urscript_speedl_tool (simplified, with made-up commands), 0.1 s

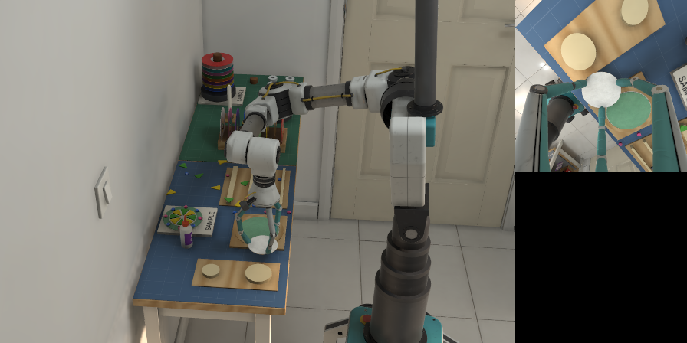R 17 1290 1575, -1 100 0, -35 0 94, 67, tips 0 -38 199, 36 20 200, -34 22 200. Base. Camera 2099, 0 56 83, 100 0 0

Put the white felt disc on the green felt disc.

speedl(in_tool([-0.050, 0.202, 0.000, -0.02, 0.01, 0.04]), a=5)
rq_move(178)
set_thumb([0.000, 0.000, 0.000])
set_index([0.000, 0.000, 0.000])
set_middle([0.000, 0.000, 0.000])
set_base([0.000, 0.000, 0.00])
